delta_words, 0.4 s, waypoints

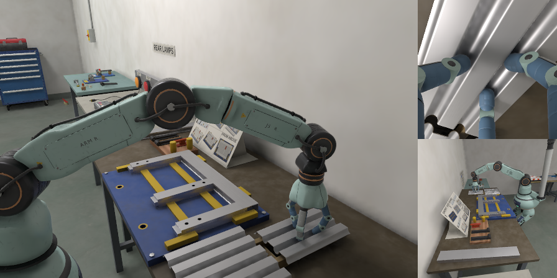R 245 529 677, 0 100 0, 49 0 -87, 41, tips 0 -28 146, 25 14 147, -26 14 147. Base. Camera 1347, -1 37 93, 100 1 0

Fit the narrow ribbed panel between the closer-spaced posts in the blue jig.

R down 2 tipaway 0 close 12t500505499i495497498m506497498
